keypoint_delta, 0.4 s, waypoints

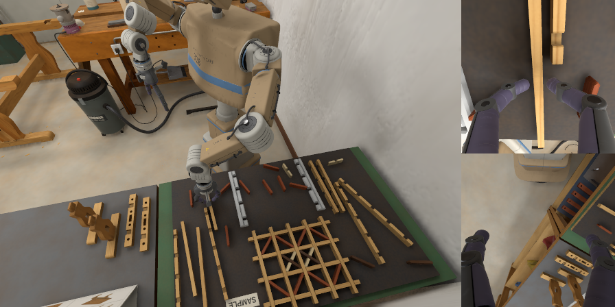R -329 543 715, 0 100 0, 65 0 -76, 126, tips 0 -74 146, 0 74 147. L -126 838 394, -1 100 0, -96 -1 -28, 22, tips 0 20 146, 0 -19 147. Base. Camera 881, -3 79 61, 100 4 0

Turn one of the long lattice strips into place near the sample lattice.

R500500500500500500500500500 L500474497500499499500500499t500500500i500500500 B500500500
